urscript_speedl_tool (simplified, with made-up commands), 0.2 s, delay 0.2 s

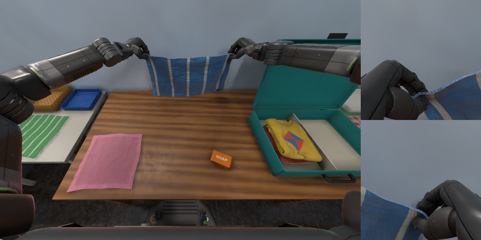R 254 280 632, -33 79 51, -11 -57 81, 0, tips 16 43 123, 21 57 125, 4 55 125, -12 51 122, -28 52 109. L -170 279 632, 33 79 52, -11 58 -81, 0, tips 15 -42 123, 21 -56 125, 4 -54 124, -13 -51 122, -28 -53 109. Base. Head 0 48. Camera 587, 0 79 62, 100 0 0

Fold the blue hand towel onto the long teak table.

right: speedl(in_tool([-0.018, -0.038, 0.055, 0.00, -0.02, -0.02]), a=5)
right: rq_move(255)
right: set_thumb([0.000, 0.000, 0.000])
right: set_index([0.000, 0.000, 0.000])
right: set_middle([0.000, 0.000, 0.000])
right: set_ring([0.000, 0.000, 0.000])
right: set_little([0.000, 0.000, 0.000])
left: speedl(in_tool([-0.014, 0.038, 0.059, 0.00, 0.00, 0.00]), a=5)
left: rq_move(255)
left: set_thumb([0.000, 0.000, 0.000])
left: set_index([0.000, 0.000, 0.000])
left: set_middle([0.000, 0.000, 0.000])
left: set_ring([0.000, 0.000, 0.000])
left: set_little([0.000, 0.000, 0.000])
set_base([0.000, 0.000, 0.00])
set_head([0.00, 0.00])
